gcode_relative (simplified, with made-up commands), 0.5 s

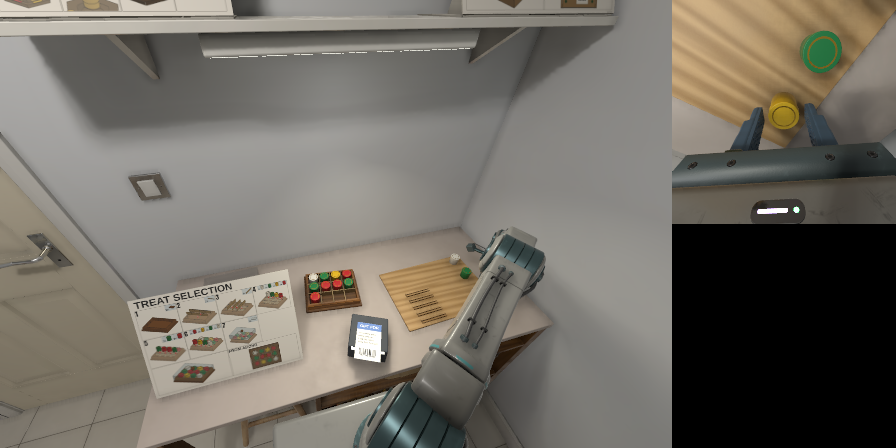R 458 -555 47, 0 0 -100, 63 -77 0, 48. Base. Head -14 40. Camera 6 129 856, 74 -19 -64, -24 -97 0

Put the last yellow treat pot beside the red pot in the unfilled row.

G91 G1 X0.1 Y-0.4 Z11.7 A0.0 B0.0 C0.0 S24.0
